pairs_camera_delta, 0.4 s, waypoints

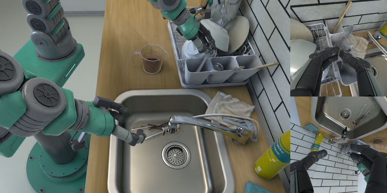R -28 67 574, 65 20 73, -57 -50 65, 54, tips 0 -36 134, 12 36 136, -12 35 135. L 224 -165 835, 69 55 46, -23 78 -59, 0, tips 0 9 145, 12 -6 146, -12 -6 146. Camera 1604, 1 -60 -80

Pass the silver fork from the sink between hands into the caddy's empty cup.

R: position x=+0 y=+0 z=+0 rotation rx=+0.3 ry=-0.2 rz=-0.2 grip=-1 thumb thumb_x=+0 thumb_y=+0 thumb_z=+0 index index_x=+0 index_y=+0 index_z=+0 middle middle_x=+0 middle_y=+1 middle_z=+0 | L: position x=-2 y=+11 z=+14 rotation rx=+0.1 ry=-0.1 rz=-0.1 thumb thumb_x=+0 thumb_y=-11 thumb_z=-5 index index_x=+0 index_y=+9 index_z=-4 middle middle_x=+0 middle_y=+9 middle_z=-4
